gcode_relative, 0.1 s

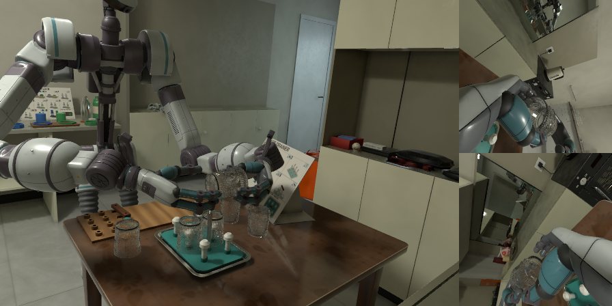R 769 69 278, 2 100 -1, 93 -2 -38, 92, tips 21 2 153, 33 114 154, 9 115 155. L 774 159 270, 2 -100 1, -92 -1 39, 69, tips 21 -13 153, 33 -103 155, 8 -101 154. Base. Camera 1494 -330 572, -81 53 -24, 53 85 7

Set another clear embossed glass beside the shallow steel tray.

T1 G91 G1 X0.2 Y1.6 Z0.2 A0.0 B0.0 C0.0 S91.7
T2 G91 G1 X0.0 Y0.0 Z0.0 A0.0 B0.0 C0.0 S54.3
